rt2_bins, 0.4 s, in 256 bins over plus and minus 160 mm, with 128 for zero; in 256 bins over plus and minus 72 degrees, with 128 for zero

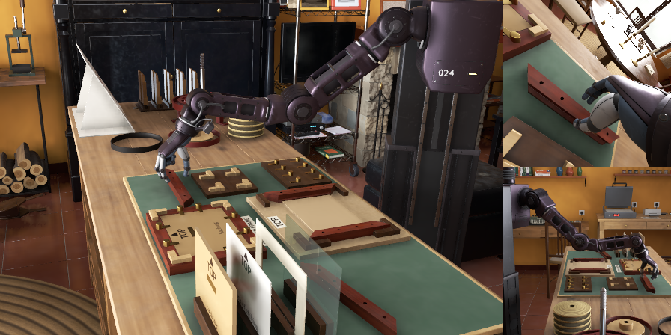R 258 -693 55, -7 12 -99, 50 -85 -14, 37, tips 12 14 105, 20 64 105, 6 64 106, -9 34 55, -18 33 50. Base. Camera 1509 -296 568, -92 -15 -35, -16 99 2

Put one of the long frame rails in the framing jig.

0 128 128 122 128 128 128 136 128 128 128 128 128 128 128 128 128 128 128 128 128 128 128 128 128 128
